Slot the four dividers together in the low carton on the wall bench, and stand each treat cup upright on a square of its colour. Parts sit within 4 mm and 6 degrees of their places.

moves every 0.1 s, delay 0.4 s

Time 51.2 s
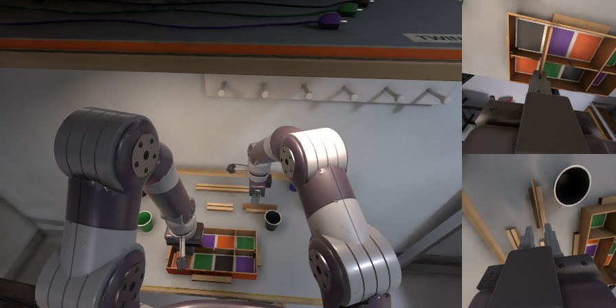C544 R523669366500600500493500400024e535563316 L470666321499600500600501492002e465542299

R501510499500500500476e499505505 L500513499e501512508
L500515499
L500516498500499500500
L501514499
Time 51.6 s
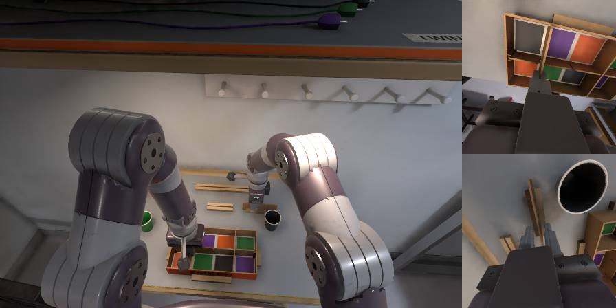C544 R523679366500600500493500400024e534569319 L470670321499600500600501493002e466545302

L501511499
Re500500501 L500506499e500506503
L500502499500500499500e499502502
Le499500502
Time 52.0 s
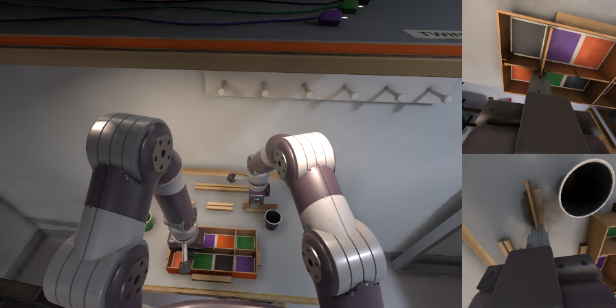C544 R523680366500600500493500400002e534569321 L470675321499600500600501493002e467549307

hold
hold
L500500499500500500522
hold
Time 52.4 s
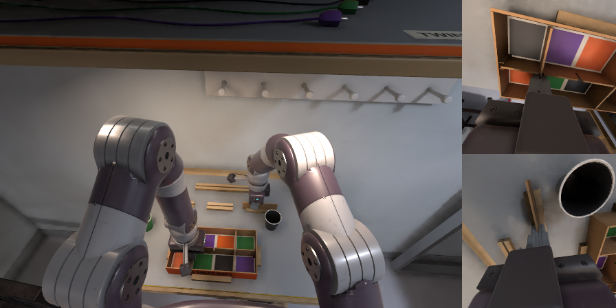C544 R523680366500600500493500400002e534569321 L470678321500600500600500493002e468552309

hold
hold
R500498499
R500492499
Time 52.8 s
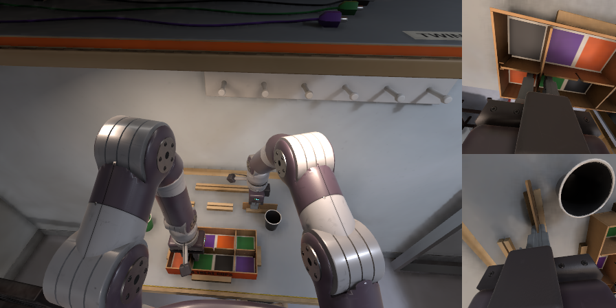C544 R523680366500600500493500400002e534569321 L470678321500600500600500493024e467552309

R499483498500499500500 L500498499
R495472492500493500500 L500492499
R490465484500485499500 L500484499500500500538
R484468476500477500500 L499473499
R479476471500472500500 L494468498500502500500
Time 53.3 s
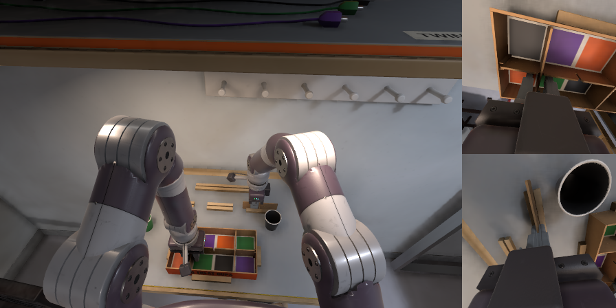C544 R523678365500600500493500400002e534569320 L470678321500600500600500493024e467552309

R476484467499469500500 L479473498500509500500
R475490465499468500500 L462484497500515500500e475490482
R475495465499468500500e494493488 L450493496499519500500e471498486
R474497465499468500500 L445497496500520501500
